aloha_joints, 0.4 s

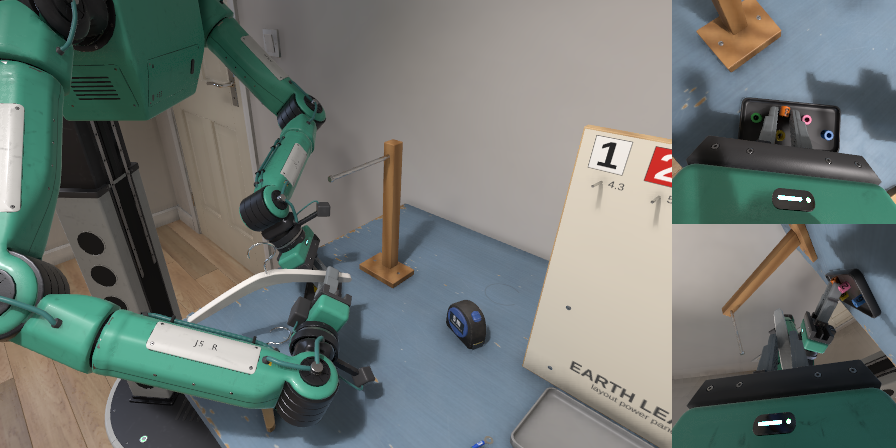R joints 8 43 -23 73 -38 87 10, 479 -299 123, 1 100 8, -51 7 -86, 17. L joints 46 -6 -99 80 13 -84 -82, 459 -183 20, 55 -1 -84, -1 -100 1, 19. Torso joints 783. Camera 573 -857 554, -12 86 -50, 99 11 -4
[0.799, -0.112, -1.728, 1.400, 0.231, -1.462, -1.434, 0.17, 0.145, 0.749, -0.407, 1.268, -0.667, 1.513, 0.170, 0.16, 0.783]

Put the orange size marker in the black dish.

[0.811, -0.108, -1.718, 1.431, 0.240, -1.489, -1.437, 0.17, 0.145, 0.749, -0.407, 1.268, -0.667, 1.513, 0.172, 0.00, 0.783]
